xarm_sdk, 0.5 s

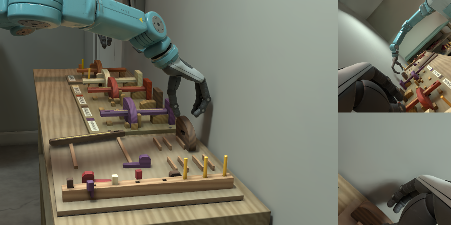R 609 -333 97, 2 0 -100, 100 -3 2, 30, tips 15 24 124, 24 69 126, 7 69 126. L 522 289 164, 4 -53 -85, -6 85 -53, 5, tips 15 -37 124, 21 -56 125, 4 -57 125. Base. Camera 220 -1396 424, 30 91 -28, 95 -30 4
right.set_servo_cartesian([609.1, -333.1, 96.7, 178.9, -0.1, 88.5])
right.set_gripper_position(266)
right.move_thumb(15.1, 24.2, 124.4)
right.move_index(24.3, 69.1, 125.8)
right.move_middle(6.6, 69.4, 125.7)
left.set_servo_cartesian([522.1, 289.3, 163.8, -148.1, 0.2, -175.8])
left.set_gripper_position(44)
left.move_thumb(15.0, -36.7, 124.2)
left.move_index(20.9, -56.2, 125.0)
left.move_middle(4.2, -57.2, 125.4)
base.move(0.0, 0.0, 0.0)

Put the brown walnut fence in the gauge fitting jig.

right.set_servo_cartesian([609.2, -332.8, 65.5, 178.9, -0.1, 88.5])
right.move_thumb(14.9, 24.5, 124.4)
right.move_index(24.3, 69.2, 125.8)
right.move_middle(6.6, 69.6, 125.8)
left.set_servo_cartesian([522.3, 289.3, 163.7, -148.1, 0.2, -175.8])
left.set_gripper_position(46)
left.move_thumb(15.1, -36.5, 124.2)
left.move_index(20.9, -56.4, 125.0)
left.move_middle(4.2, -57.2, 124.7)
